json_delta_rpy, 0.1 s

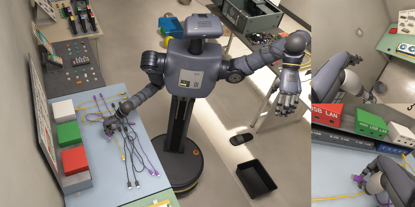R 259 -441 72, 26 2 -97, 8 -100 0, 3, tips 13 35 124, 16 59 126, 7 45 62, -10 43 56, -22 42 50. L 451 302 704, 0 0 -100, -100 0 0, 96, tips 15 12 123, 21 -106 124, 4 -106 125, -13 -107 122, -28 -104 102. Base. Camera 1191 -116 1423, -67 -4 -74, -11 99 5

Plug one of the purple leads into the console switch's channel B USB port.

{"right": {"position": {"x": 9.2, "y": -0.5, "z": -0.3}, "rotation": {"roll": -0.1, "pitch": -0.7, "yaw": -6.7}, "grip": 0.00}}
